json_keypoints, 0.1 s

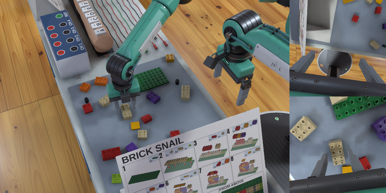R 761 -204 47, -1 0 -100, -99 15 1, 49. L 522 49 298, 1 0 -100, 0 -100 0, 110. Base. Camera 981 574 1020, -24 -62 -75, -92 39 -3
{"right": {"points": [762.7, -204.3, 166.6, 795.0, -209.6, 46.2, 727.3, -199.1, 47.1]}, "left": {"points": [521.6, 48.8, 417.5, 522.2, -16.4, 297.6, 522.1, 113.6, 297.4]}, "base": [0.0, 0.0, 0.000]}

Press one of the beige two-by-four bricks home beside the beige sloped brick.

{"right": {"points": [762.6, -204.4, 155.7, 795.0, -209.6, 35.3, 727.3, -199.0, 36.1]}, "left": {"points": [521.5, 48.6, 417.6, 522.1, -16.5, 297.6, 522.0, 113.5, 297.6]}}
